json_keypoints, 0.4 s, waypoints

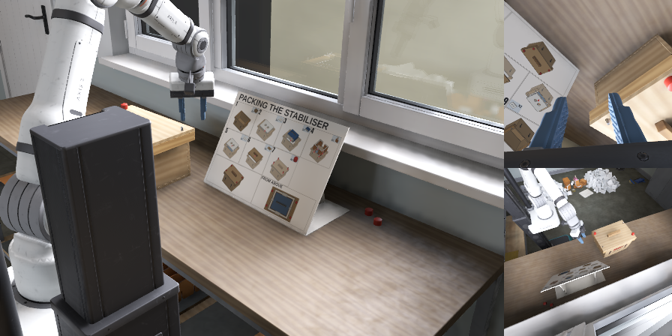R 286 -522 271, 24 -18 -95, 61 79 1, 42. Base. Camera -753 320 758, 63 -65 -44, -72 -70 1
{"arm": {"points": [257.6, -500.9, 385.8, 267.3, -546.9, 271.2, 305.3, -498.1, 271.5]}, "base": [0.0, 0.0, 0.000]}

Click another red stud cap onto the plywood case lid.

{"arm": {"points": [134.2, -571.1, 403.5, 137.0, -617.9, 288.8, 181.1, -574.6, 288.9]}}
